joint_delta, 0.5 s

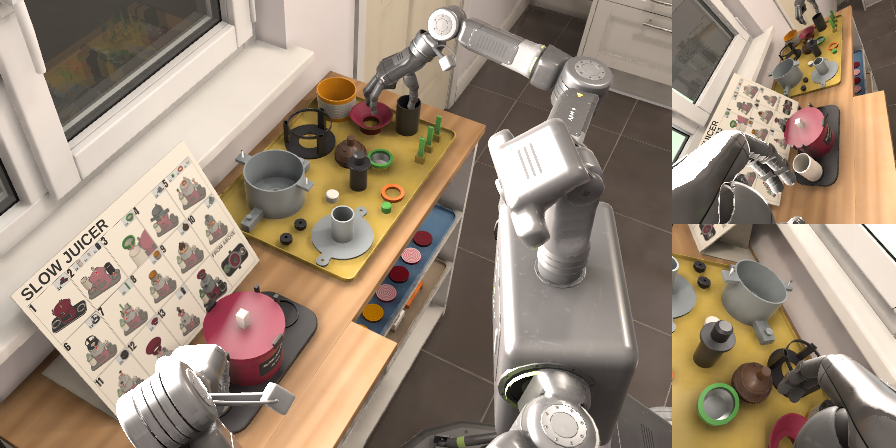R joints 96 113 -83 90 113 -67 -41, 299 -632 939, 1 -1 -100, 97 25 0, 68, tips 15 5 125, 24 88 126, 6 88 125, -10 40 66, -21 39 60. L joints 102 49 -48 81 114 -107 -32, 460 259 1154, 0 0 -100, -20 98 0, 30, tips 15 -25 124, 24 -69 125, 6 -69 125, -10 -40 66, -21 -39 60. Torso joints 220. Base. Camera 261 667 1957, 8 -67 -74, -99 -13 0

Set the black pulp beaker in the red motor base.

R507458471273560432316501t500500500i500500500m500500500l500500500 L500501500500500500499501t500500500i500500500m501500500r500500501l500500500 B500500500
